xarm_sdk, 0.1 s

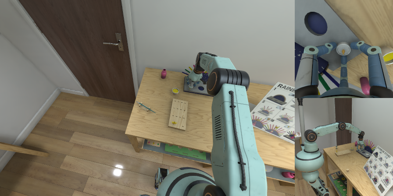R 680 12 41, 1 -1 -100, -25 97 -1, 39, tips 0 -29 146, 24 13 146, -23 14 146. Base. Head 12 57. Camera 37 225 756, 53 11 -84, 21 -98 0
arm.set_servo_cartesian([680.4, 12.2, 40.6, -179.4, 0.2, -165.4])
arm.set_gripper_position(235)
arm.move_thumb(0.0, -29.0, 146.3)
arm.move_index(23.8, 12.9, 146.1)
arm.move_middle(-23.1, 13.6, 146.3)
base.move(0.0, 0.0, 0.0)
head.move(12.1, 57.0)

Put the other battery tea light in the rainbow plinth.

arm.set_gripper_position(289)
arm.move_thumb(0.0, -31.4, 146.3)
arm.move_index(28.2, 16.1, 146.3)
arm.move_middle(-27.9, 16.5, 146.4)
base.move(0.2, -0.2, 0.0)
head.move(12.0, 56.9)
